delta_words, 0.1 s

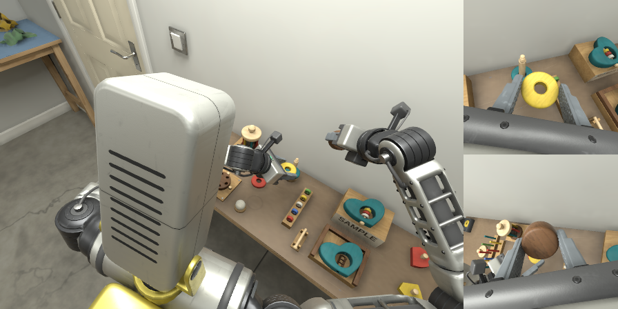R 289 430 412, -5 68 73, 93 29 -21, 48. L 193 595 447, 74 60 31, 38 0 -93, 54. Base. Camera 736, 2 77 64, 100 -3 0

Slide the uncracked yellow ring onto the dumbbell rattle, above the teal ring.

R right 0 close 18 L right 7 away 8 close 5 B500500500
